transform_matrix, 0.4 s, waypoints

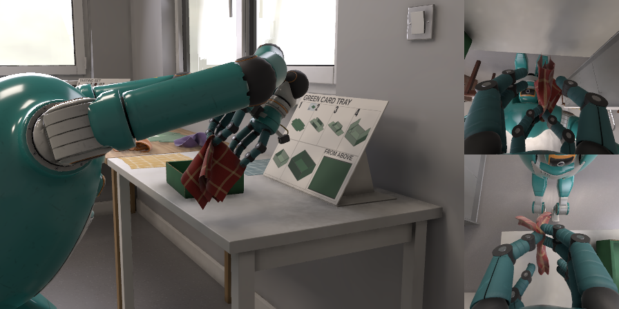R 431 -37 188, -61 -7 -79, -10 99 0, 0, tips 0 -6 143, 12 6 145, -12 6 145. L 493 -25 136, -66 -7 -74, 10 -99 1, 45, tips 0 32 146, 12 -30 147, -12 -30 147. Base. Camera 15 -1206 365, 36 92 -17, 93 -36 -1
right matrix: -0.788 -0.104 -0.607 0.431 -0.081 0.995 -0.065 -0.037 0.610 -0.003 -0.792 0.188; gripper: 0.000; thumb: 0.000 -0.006 0.143; index: 0.012 0.006 0.145; middle: -0.012 0.006 0.145
left matrix: 0.741 0.101 -0.664 0.493 0.071 -0.995 -0.073 -0.025 -0.668 0.007 -0.744 0.136; gripper: 0.045; thumb: 0.000 0.032 0.146; index: 0.012 -0.030 0.147; middle: -0.012 -0.030 0.147
base: 0.000 0.000 0.000

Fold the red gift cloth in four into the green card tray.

right matrix: -0.788 -0.104 -0.607 0.431 -0.080 0.995 -0.066 -0.037 0.610 -0.003 -0.792 0.189; thumb: 0.000 0.004 0.138; index: 0.012 -0.003 0.141; middle: -0.012 -0.003 0.141
left matrix: 0.727 0.102 -0.679 0.488 0.070 -0.995 -0.075 -0.026 -0.683 0.007 -0.731 0.134; gripper: 0.046; middle: -0.012 -0.030 0.146
